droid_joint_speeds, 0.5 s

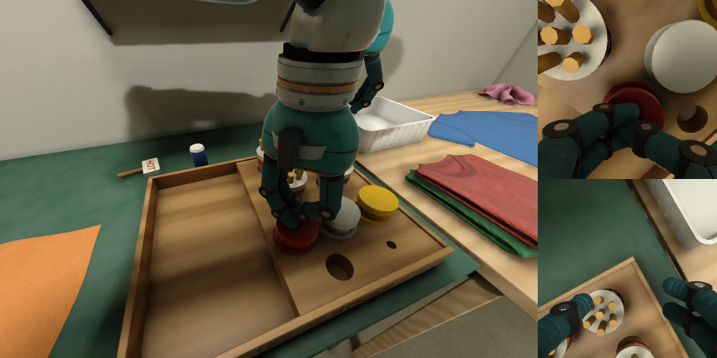R joints 88 70 -85 113 -108 74 1, 488 -268 155, 31 -15 -94, -43 -90 0, 59, tips 0 -38 146, 12 38 147, -12 38 146. L joints 85 11 -78 92 -104 87 -46, 325 -116 76, 1 0 -100, -81 -59 -1, 0, tips 0 -1 141, 12 1 143, -12 1 143. Torso joints 485. Base. Head -20 40. Camera 187 -28 271, 72 -26 -64, -34 -94 0

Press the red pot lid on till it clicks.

[0.00, -0.01, 0.00, 0.00, 0.00, 0.00, 0.01, 0.54, 0.000, 0.000, 0.000, 0.000, 0.000, 0.000, 0.000, 0.000, 0.000, 0.06, 0.03, 0.06, 0.05, 0.07, 0.05, 0.02, 1.00, 0.000, 0.000, 0.000, 0.000, 0.000, 0.000, 0.000, 0.000, 0.000, 0.001, 0.000, 0.000, 0.000, 0.00, 0.00]
